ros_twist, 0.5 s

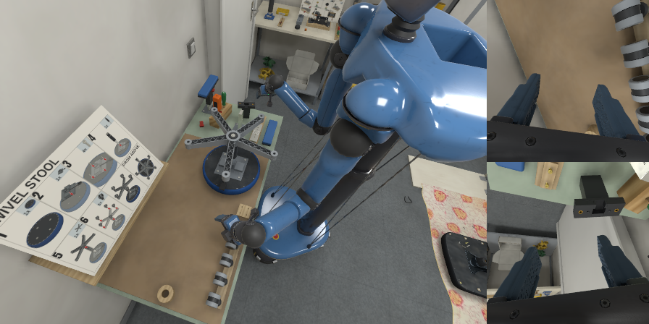R 366 -430 263, 23 -52 -82, 91 41 0, 72. L 391 394 259, 51 -28 -82, -63 53 -57, 68. Base. Camera 310 678 1129, 7 -57 -82, -97 -22 7

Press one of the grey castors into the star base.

right_twist: {linear: {x: 0.000, y: 0.000, z: 0.000}, angular: {x: 0.00, y: 0.00, z: 0.00}}
right_gripper: {position: 0.072}
left_twist: {linear: {x: -0.038, y: 0.235, z: -0.116}, angular: {x: 0.64, y: -0.32, z: -0.58}}
left_gripper: {position: 0.068}
cmd_vel: {linear: {x: 0.000, y: 0.000}, angular: {z: 0.000}}
